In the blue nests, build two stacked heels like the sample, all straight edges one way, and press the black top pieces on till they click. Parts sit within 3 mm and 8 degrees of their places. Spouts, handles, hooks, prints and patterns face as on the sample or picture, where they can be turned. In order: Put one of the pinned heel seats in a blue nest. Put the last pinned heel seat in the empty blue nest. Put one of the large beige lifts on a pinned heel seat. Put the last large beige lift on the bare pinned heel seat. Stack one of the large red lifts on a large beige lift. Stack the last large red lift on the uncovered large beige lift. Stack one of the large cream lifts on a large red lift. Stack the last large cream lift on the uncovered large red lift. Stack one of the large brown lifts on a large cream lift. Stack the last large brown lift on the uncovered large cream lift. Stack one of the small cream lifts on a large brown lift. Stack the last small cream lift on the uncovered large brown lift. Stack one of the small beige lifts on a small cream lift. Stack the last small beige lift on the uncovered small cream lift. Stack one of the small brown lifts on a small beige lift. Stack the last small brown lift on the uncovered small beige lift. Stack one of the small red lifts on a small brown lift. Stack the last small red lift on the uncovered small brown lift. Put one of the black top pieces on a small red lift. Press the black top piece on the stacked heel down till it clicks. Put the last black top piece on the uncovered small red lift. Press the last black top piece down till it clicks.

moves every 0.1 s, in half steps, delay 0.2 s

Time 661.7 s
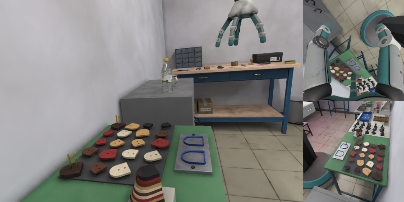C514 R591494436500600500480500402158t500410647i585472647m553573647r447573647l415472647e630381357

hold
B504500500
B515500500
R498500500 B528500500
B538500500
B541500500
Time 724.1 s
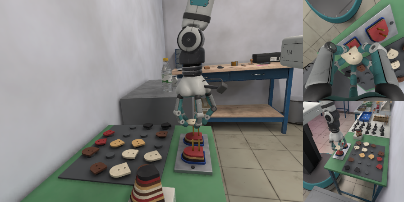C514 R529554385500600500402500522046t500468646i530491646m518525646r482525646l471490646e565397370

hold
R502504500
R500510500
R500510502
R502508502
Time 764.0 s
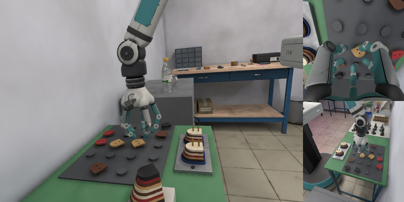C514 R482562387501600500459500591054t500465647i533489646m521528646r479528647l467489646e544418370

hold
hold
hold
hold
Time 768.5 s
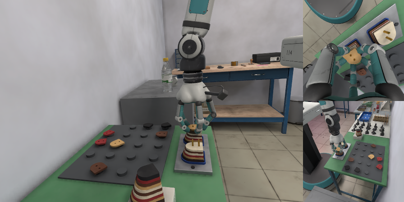C514 R530559384500600500402500521039t500472646i526492646m516522646r483522646l474492646e561401372

hold
Ri501500500m500501500r500501500
Rt500499500m501501500r499501500l499500500
Rt500497500i503499500m502502500r498502500l497499500
Rt500496500m502503500r498503500l496499500
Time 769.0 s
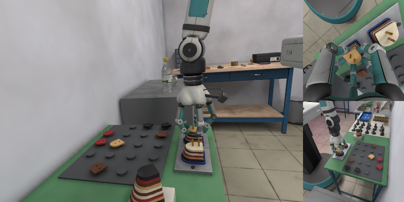C514 R530561384500600500402500521043t500471647i528491646m517524646r482524646l472491646e560402372

Rt500498500m501502500r498503500l497499500
R500496502t500499500m501501500
R500480502t500499500i501499500m501501500r500501500
R500460502t500498500i502499500m501502500r500501500l499499500
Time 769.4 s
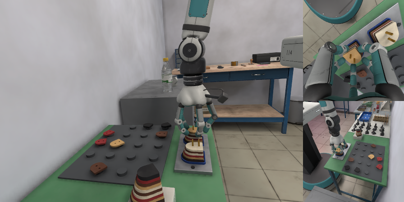C514 R530561384500600500402500521050t500467647i531490646m519526646r480527646l469490646e560402372

R500446500500498500500t500495500i505498500m503504500r498504500l495498500
R490446500500494500500t500494500i506498500m503505500r497505500l494498500
R460464503500480500500t500496500
R424486506500466500500l498499500
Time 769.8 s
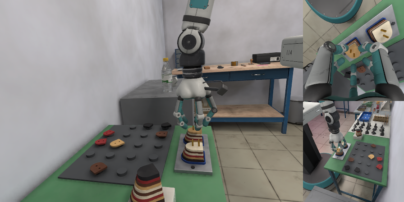C514 R530552384500600500402500520056t500464647i534489646m521529646r479529646l466489646e568395369

R396498508500454500500
R380500509500448500500
R374500509500444500500
R374502509500442502500
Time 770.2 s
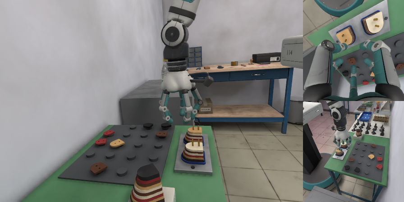C514 R512549386500600500400500493062t500461647i537488646m523532647r477532646l463488646e560401369

R374514509498442502500
R374528511500444502500
R380546511500448502500
R392554507500452502500
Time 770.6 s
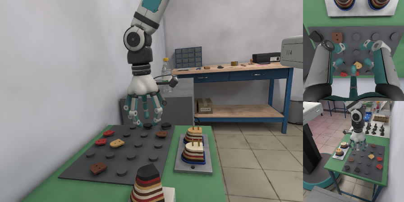C514 R481553388501600500415501448062t500461647i537488646m523532647r477532646l463488646e546414370

R426544506500466502500
R460526505500482502500
R486508502500492502500
R498502500500498502500
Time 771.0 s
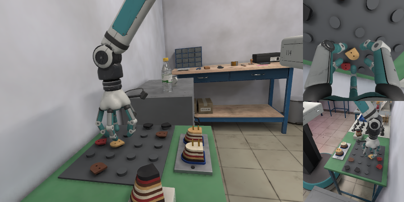C514 R464562389501600500430501428062t500461647i537488646m523532647r477532646l463488646e537430371

hold
hold
hold
R502514502
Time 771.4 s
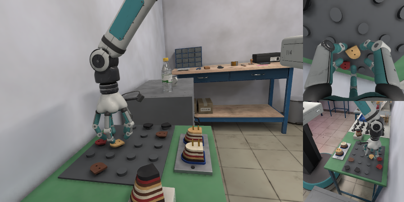C514 R463563389500600500432500427062t500461647i537488646m523532647r477532646l463488646e536431371

R502530502
R502534502
R500524502t500502500i499500500m499499500r500499500l501501500
R502512500t500505500i496501500m497496500r502496500l505502500
